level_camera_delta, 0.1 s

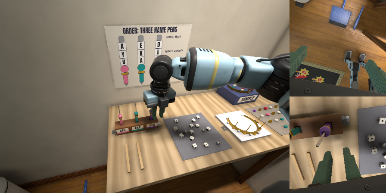R 55 351 347, 0 100 0, 95 0 32, 21. L -471 219 127, 0 100 0, 95 0 31, 110. Base. Head -18 36. Camera 464, 0 59 81, 100 0 0

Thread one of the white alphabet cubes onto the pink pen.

R524504500500482500500 L500500500 B500500500
